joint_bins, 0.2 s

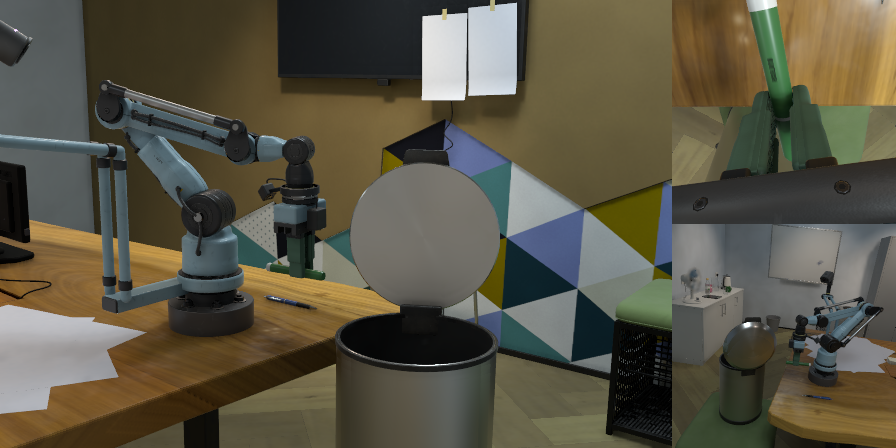R joints -24 -43 105 1 89 19, 156 76 115, 0 3 -100, -10 99 3, 16. Camera 1048 -952 464, -61 77 -19, 78 62 1

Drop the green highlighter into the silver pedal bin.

184 137 133 132 128 63 0
